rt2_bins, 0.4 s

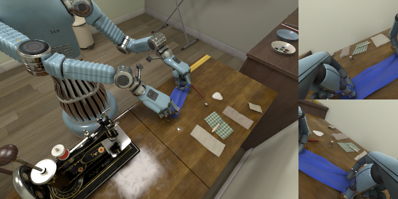R 617 347 18, -15 14 -98, 81 59 -4, 30, tips 16 51 128, 16 127 127, 6 69 82, -9 63 72, -21 61 62. L 543 487 19, 18 -14 -97, -85 -51 -9, 0, tips 17 -77 127, 19 -96 128, 6 -70 81, -10 -63 71, -21 -61 63. Camera 923 110 592, -54 28 -80, 47 88 0

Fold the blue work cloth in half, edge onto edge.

0 129 128 127 128 128 128 183 128 128 128 128 128 128 128 128 128 128 128 128 128 128 128 128 128 125 128 128 128 255 128 125 127 128 132 126 129 128 124 128 128 123 128 128 124
